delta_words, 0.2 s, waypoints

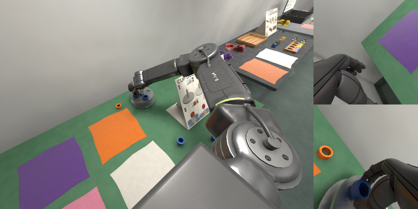R -134 526 563, 9 99 15, -72 -4 69, 32, tips 12 16 104, 20 61 105, 5 59 105, -9 36 47, -18 35 43. L -534 467 -114, 0 100 0, 64 0 -77, 81, tips 13 10 103, 18 -89 104, 3 -90 105, -11 -90 102, -24 -88 86. Base. Head -40 48. Camera 1467, 0 74 67, 100 0 0

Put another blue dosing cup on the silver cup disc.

R down 6 close 15t503523494i498486496m500489496r500500500l501499501 L right 0 B500500500
